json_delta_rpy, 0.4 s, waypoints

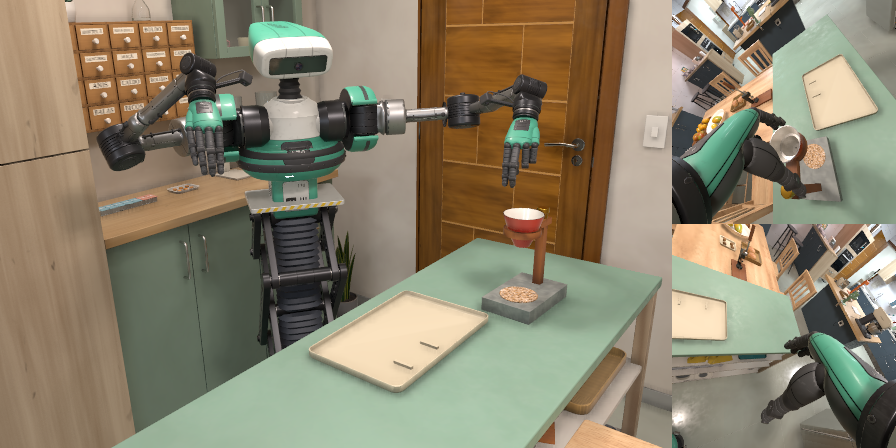R 465 -245 396, 0 0 -100, 100 0 0, 96, tips 15 -12 123, 21 106 124, 4 106 125, -13 107 122, -28 104 102. L 508 444 316, 0 0 -100, -79 61 0, 96, tips 15 10 123, 24 -102 125, 6 -104 125, -10 -40 66, -22 -39 59. Base. Camera 1775 -295 674, -92 22 -31, 24 97 -3

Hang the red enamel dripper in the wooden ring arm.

{"done": true}
